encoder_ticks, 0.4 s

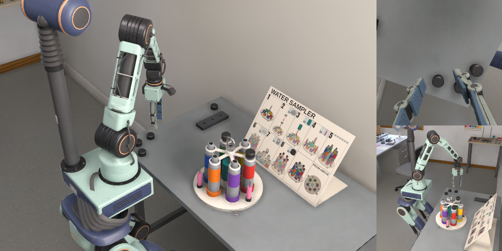R joints -12 19 26 123 -13 41 101, 352 219 117, 0 -1 -100, -82 -57 0, 60. Torso joints 293. Base. Camera -561 -1100 1264, 51 62 -59, 77 -64 0
1913,2260,2340,3445,1902,2514,3200,60,293,0,0,2048

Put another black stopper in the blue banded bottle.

1817,2352,2304,3433,1844,2439,3308,60,293,0,0,2048
